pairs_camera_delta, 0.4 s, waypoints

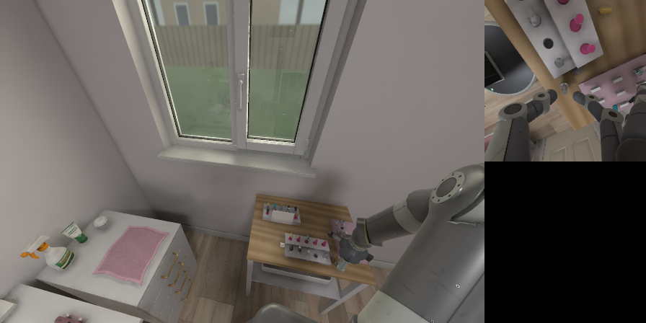R 463 458 754, 4 76 65, 67 -50 54, 29, tips 0 -27 175, 30 125 157, 0 25 178, -30 124 157. Base. Camera 890, 0 -79 -62

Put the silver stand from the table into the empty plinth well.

position x=+1 y=+21 z=+17 rotation rx=+0.0 ry=+0.1 rz=+0.0 grip=-14 thumb thumb_x=+0 thumb_y=+6 thumb_z=+1 index index_x=+0 index_y=+0 index_z=+0 middle middle_x=+0 middle_y=-8 middle_z=+0 ring ring_x=+0 ring_y=+0 ring_z=+0 | base forward=+0 left=+0 turn_left=+0.0
